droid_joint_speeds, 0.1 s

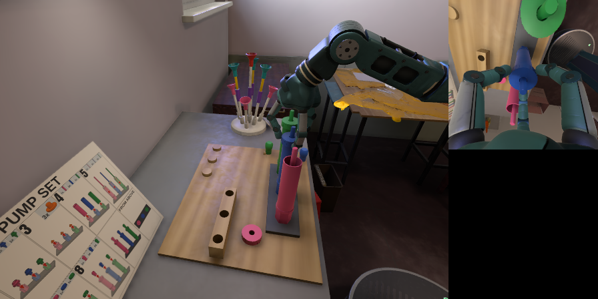R joints -19 28 84 -10 -73 -166, 573 147 222, 1 0 -100, -100 -7 -1, 50, tips 0 -33 152, 29 17 152, -29 17 152. Torso joints 840. Base. Camera 436 687 549, 44 -70 -56, -85 -53 -2

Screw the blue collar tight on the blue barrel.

[-0.29, 0.24, -0.42, -1.37, -0.59, 2.08, 0.71, 0.000, 0.000, 0.000, -0.016, -0.009, 0.000, 0.015, -0.008, 0.000, 0.000, 0.000, 0.000, 0.00]
